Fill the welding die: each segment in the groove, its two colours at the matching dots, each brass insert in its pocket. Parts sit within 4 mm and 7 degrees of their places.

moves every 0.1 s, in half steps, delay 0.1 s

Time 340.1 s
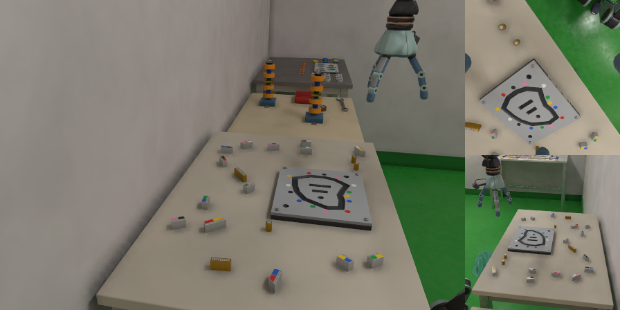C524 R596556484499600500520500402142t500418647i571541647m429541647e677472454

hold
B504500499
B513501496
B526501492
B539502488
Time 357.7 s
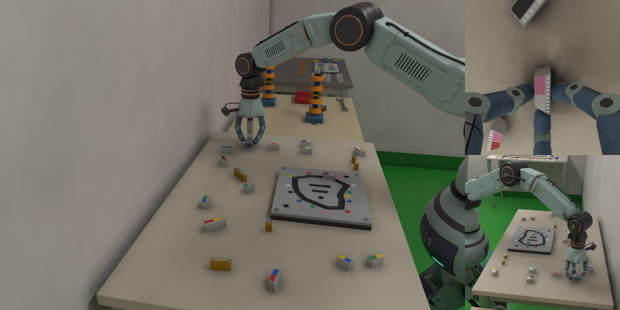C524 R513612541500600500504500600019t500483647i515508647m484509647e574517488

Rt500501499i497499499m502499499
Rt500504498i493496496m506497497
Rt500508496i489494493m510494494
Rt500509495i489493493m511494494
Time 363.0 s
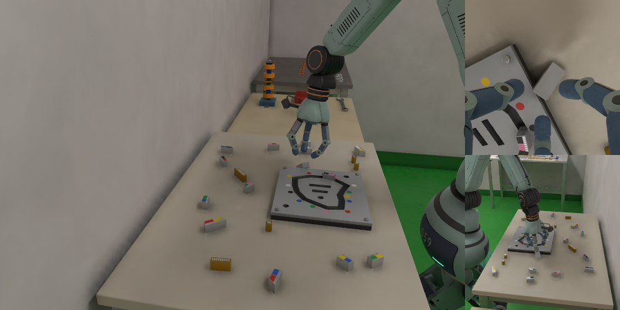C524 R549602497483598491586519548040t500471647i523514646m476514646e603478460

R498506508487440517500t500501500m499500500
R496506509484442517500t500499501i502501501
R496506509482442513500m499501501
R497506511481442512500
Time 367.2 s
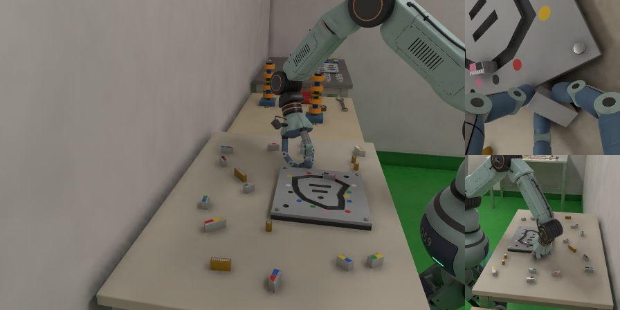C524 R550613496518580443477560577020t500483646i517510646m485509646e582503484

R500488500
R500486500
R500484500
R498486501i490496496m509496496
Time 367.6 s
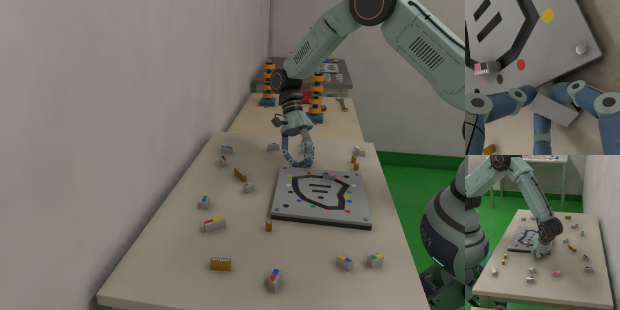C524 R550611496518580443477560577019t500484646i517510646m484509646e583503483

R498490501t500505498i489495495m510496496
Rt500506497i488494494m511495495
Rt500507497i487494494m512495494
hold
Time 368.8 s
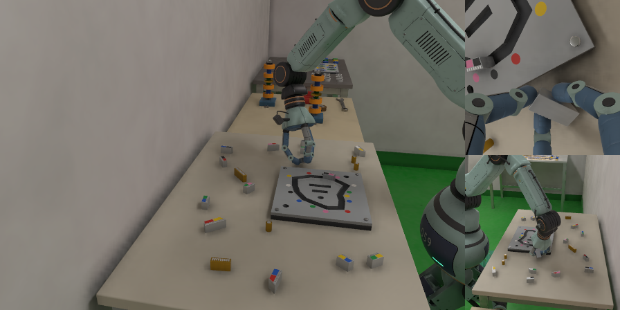C524 R550610499513591460475542587018t500485646i517510646m485509646e588494476

R503504517542504511500
R502504518541502510500
R501504516539502509500
R499502510528502507500
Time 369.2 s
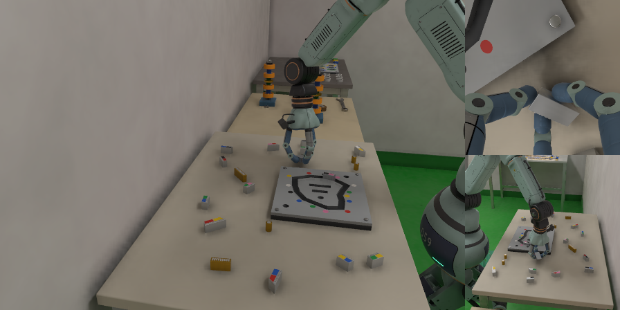C524 R550611503505599485475515595019t500485646i517510646m485509646e592488469

R500502504518502506500
hold
R501500502503500501500
hold
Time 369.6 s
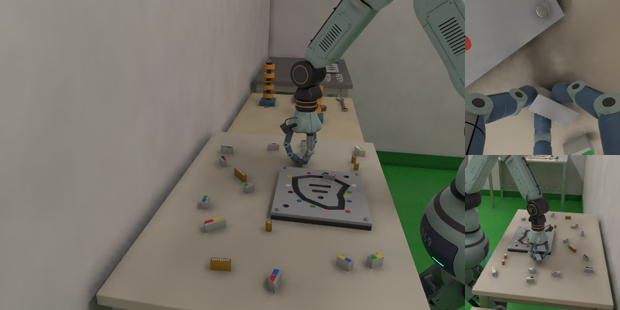C524 R550611505501600500476500597019t500485646i517510646m485509646e594485465

hold
hold
R498502501i486496494
R497504499
R497506499
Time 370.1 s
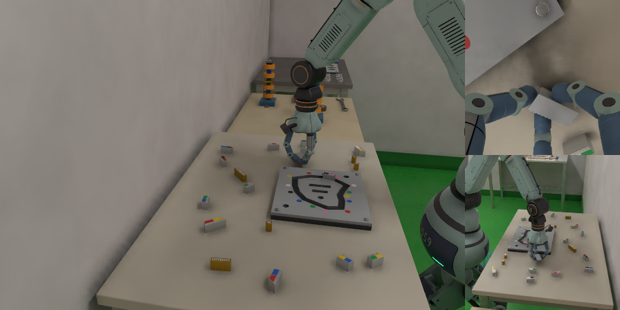C524 R550612506501600500475500597019t500485646i517510646m485509646e593485465

R500506500
R500506500
R500508500
R500508500t500504498m513497494
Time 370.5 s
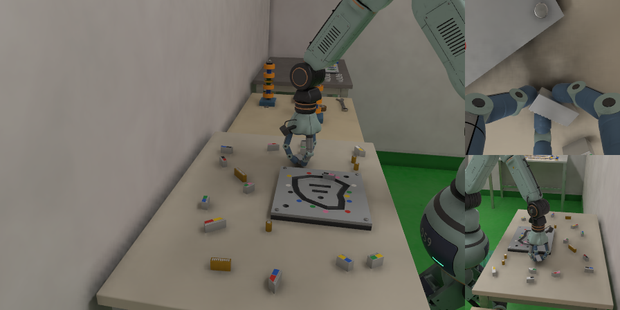C524 R550613505501600500475500597019t500485646i517510646m485509646e592486466

R500506500
hold
hold
Rt500503499i489497496m510497496
Rt500501500i496499499m503499499
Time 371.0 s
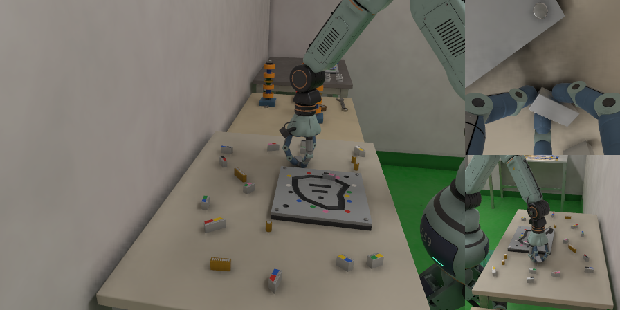C524 R550614505501600500475500597019t500485646i517510646m485509646e592486466

Rt500499500i501500500m499501500
Rt500497500i503502500m498502500
Rm498502500
hold
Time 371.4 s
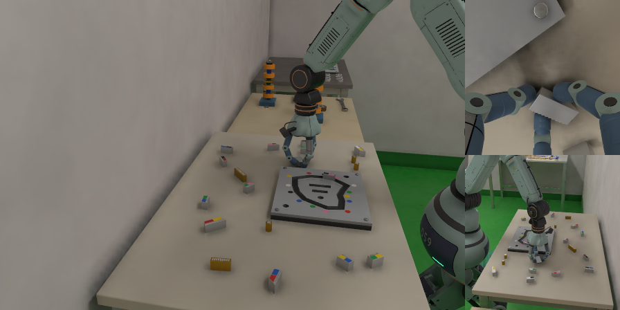C524 R550614505501600500475500597024t500482646i519511646m482511647e592486466

Rt500499500
hold
Rt500494500i504502500m497502500
Rt500494500m496502500
Rt500494500i504502500
hold
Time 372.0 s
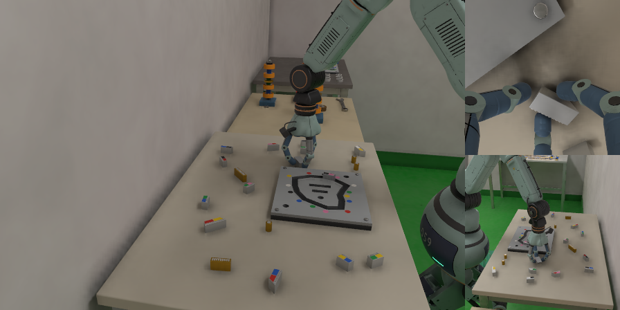C524 R550614505501600500475500597033t500477646i522513646m479512647e592486466

R500498500t500496500i504502500m497502500
R500496500
R500492500i501500500
R500486500
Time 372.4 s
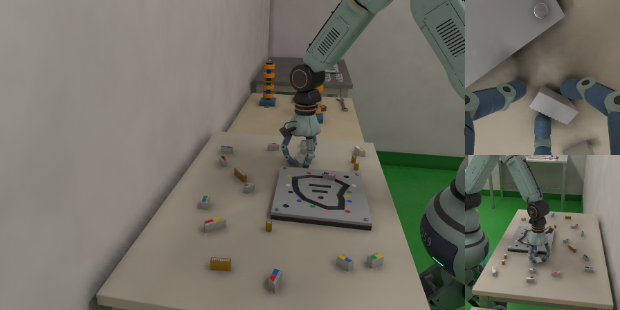C524 R550614505501600500475500597041t500472646i526515646m476514647e593486466

R500480500m499500500
R500478500
R500476500
R500478500499500503500
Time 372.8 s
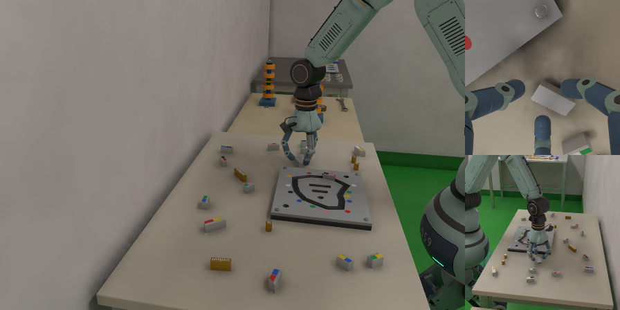C524 R550609505501600500475500597041t500472646i525514646m475514647e595484464

R501480502499500506500
R503488501496500509500
R504494500495500515500m501499499
R504498500495500519500t500503499i496498499m505497498
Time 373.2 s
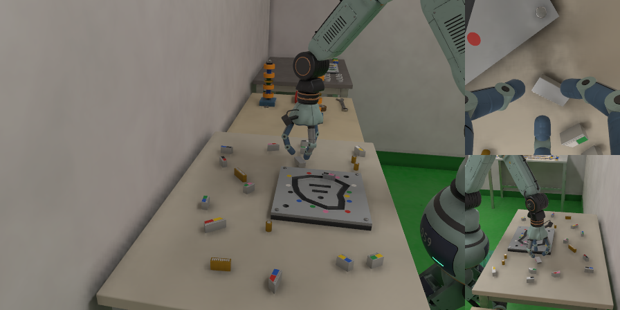C524 R550606505495600498475501597041t500472646i525514646m475514647e598482463

R504502500495500519500t500499500i501500500m501500500
R504506500494500518500t500502500i497498499m504498499
R503506501497500514500t500505499i493496498m507496498
R503504501499500510500t500508497i490494496m510494496
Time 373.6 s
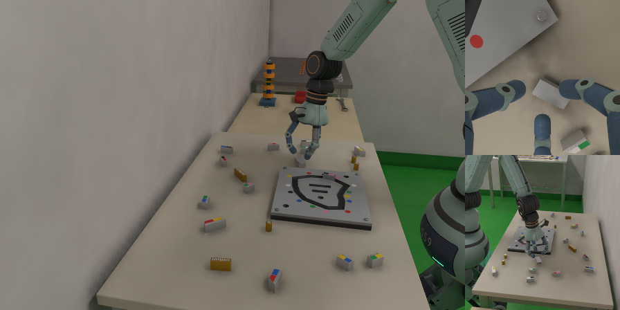C524 R550606505483598495475501597038t500473646i524514646m478513646e601481464

R503502501500500507500t500498501i502501501m497502501
hold
hold
hold
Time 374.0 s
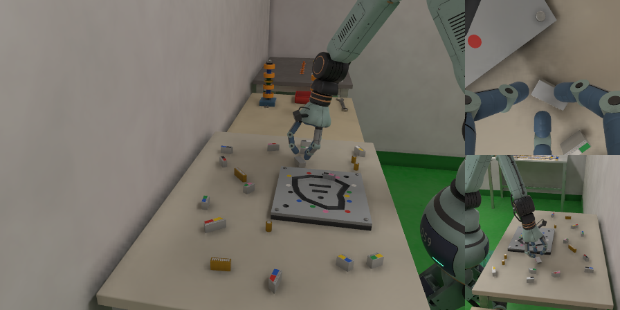C524 R551607506478597495475500597032t500475646i521512645m480512645e601480464

hold
R499506498498502501500
R497514499
R497520499
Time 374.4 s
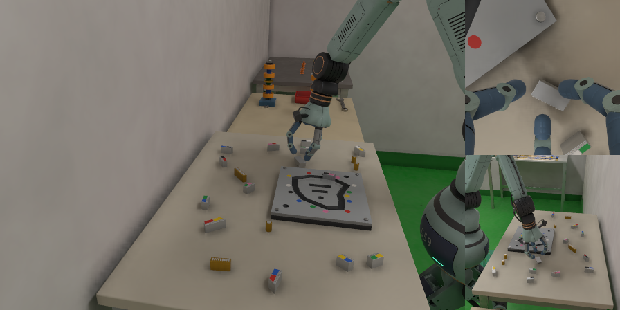C524 R551608505477597494476500597038t500473647i523513646m477513646e601481465

R499524498
R500522500
R500516500t500504500i497499500m502498500
R501508502t500503499i496498499m503498499
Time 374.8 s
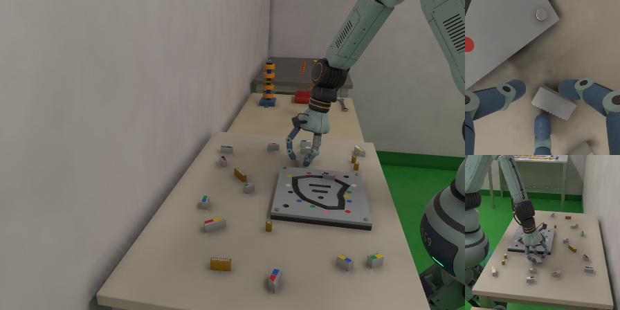C524 R550612505477597494476500597038t500473647i523513646m477514646e599482467

R499504503t500504500i497498500m503498500
R499500506t500505500i497498500m503498500
R499500506i497498501m502499501
Rt500504500i497498501m503498501
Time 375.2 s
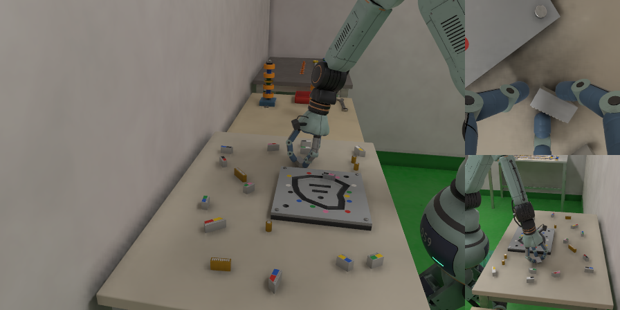C524 R550613506477597494476500597029t500478646i520511646m480511646e598483468

R500500500501500497500t500501500i499500500m501500500
R496498498502500487500t500505498i494497497m506497497
R492498498505500478500t500505498m506497497
R493498500507500472500t500503499i496498499m503498499
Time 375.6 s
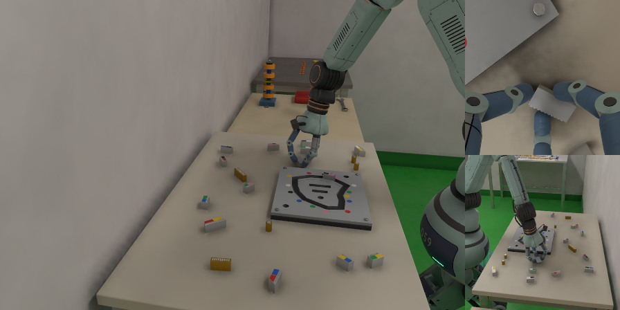C524 R550613506483598495476501597022t500482646i517509646m483510646e596484467

R493498500507500472500m503498499
R493498500507500472500t500503499i497498499m504498499
R492498498507500472500i496498498
R492498498507500472500
